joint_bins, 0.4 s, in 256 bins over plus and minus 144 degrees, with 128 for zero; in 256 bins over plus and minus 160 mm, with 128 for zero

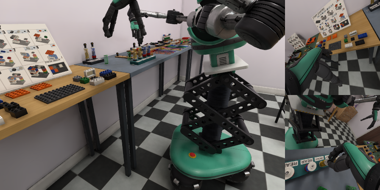R joints 113 41 -90 84 133 -91 -80, 500 -112 937, -1 0 -100, -59 81 0, 8, tips 15 34 124, 24 56 126, 6 58 125, -10 40 66, -21 39 59. L joints 120 114 -68 130 92 -89 27, 361 432 1021, -1 -1 -100, -98 -19 1, 96, tips 15 12 123, 21 -106 124, 4 -106 125, -13 -107 122, -28 -104 102. Torso joints 148. Base. Camera 139 951 1042, 29 -87 -41, -95 -30 -3

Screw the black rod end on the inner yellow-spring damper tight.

128 128 128 128 128 128 128 1 128 129 128 128 126 127 128 124 128 128 128 128 128 128 128 128 128 128 128 128 128 128 255 128 128 128 128 128 128 128 128 128 128 128 128 128 128 128 128 128 128 128
